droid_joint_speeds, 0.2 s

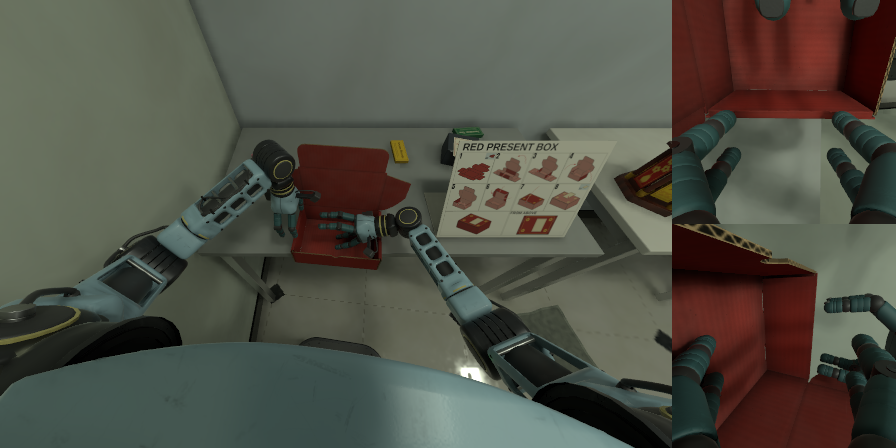R joints 21 10 -34 70 90 -66 -88, 448 68 854, -6 94 -35, -2 35 94, 112, tips 19 -64 131, 19 64 131, -19 65 131, -19 -64 132. L joints 33 33 -40 102 46 -106 44, 455 187 887, 0 0 -100, -100 -4 0, 79, tips 19 48 131, 19 -48 131, -19 -48 131, -19 48 131. Torso joints 747. Base. Head 8 58. Camera 117 9 1433, 53 8 -85, 14 -99 0

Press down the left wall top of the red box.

[0.00, 0.00, 0.00, 0.00, 0.00, 0.00, 0.00, 0.00, 0.000, -0.003, -0.008, 0.000, 0.000, 0.000, 0.000, 0.000, 0.000, 0.000, -0.002, -0.008, 0.00, 0.00, 0.00, 0.00, 0.00, 0.00, 0.00, 0.28, 0.000, 0.000, 0.000, 0.000, 0.000, 0.000, 0.000, 0.000, 0.000, 0.000, 0.000, 0.000, 0.000, 0.000, 0.000, 0.00, 0.00, 0.00]
